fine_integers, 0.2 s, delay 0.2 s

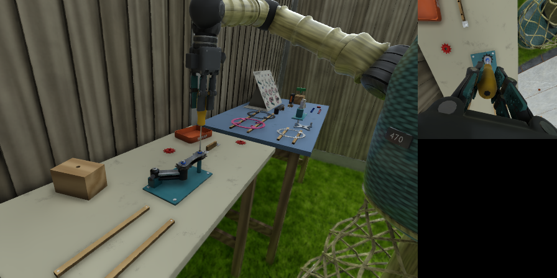R 619 -189 236, 0 1 -100, -54 84 0, 24. Camera 609 415 369, -2 -93 -38, -100 0 6
61920,-18875,23568,-8769,30136,86,2422

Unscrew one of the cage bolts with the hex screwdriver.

61872,-18965,24157,-3780,31191,82,1526
